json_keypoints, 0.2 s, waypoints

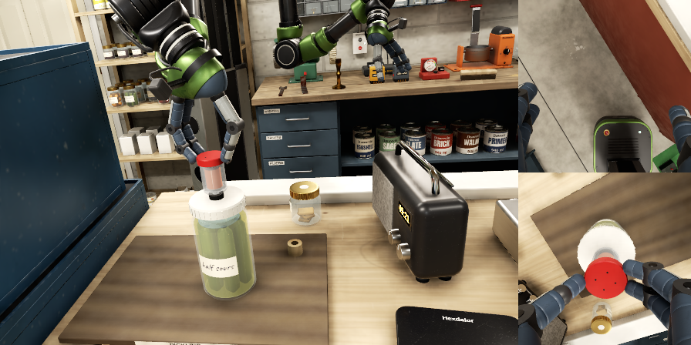R 501 -615 1161, 2 1 -100, -98 -21 -2, 37, tips 0 -28 145, 12 26 147, -12 27 147. L 460 180 1133, 39 -3 -92, -9 -100 0, 126, tips 0 75 145, 12 -74 147, -12 -74 147. Base. Camera 948 -1011 1367, -61 69 -39, 77 63 -10
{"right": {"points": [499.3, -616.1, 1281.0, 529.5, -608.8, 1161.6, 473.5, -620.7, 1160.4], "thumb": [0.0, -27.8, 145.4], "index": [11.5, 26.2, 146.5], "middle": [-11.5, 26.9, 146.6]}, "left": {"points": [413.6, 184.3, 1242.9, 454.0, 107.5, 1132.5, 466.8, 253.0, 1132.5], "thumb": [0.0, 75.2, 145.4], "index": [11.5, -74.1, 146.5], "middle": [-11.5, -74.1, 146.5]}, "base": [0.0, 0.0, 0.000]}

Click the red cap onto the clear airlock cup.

{"right": {"points": [498.9, -615.8, 1273.7, 520.9, -610.1, 1154.2, 481.1, -618.7, 1153.4], "thumb": [0.0, -7.8, 138.4], "index": [11.5, 11.2, 142.5], "middle": [-11.5, 11.9, 142.6]}, "left": {"points": [413.9, 184.2, 1242.8, 454.3, 107.4, 1132.4, 467.1, 252.9, 1132.4]}}
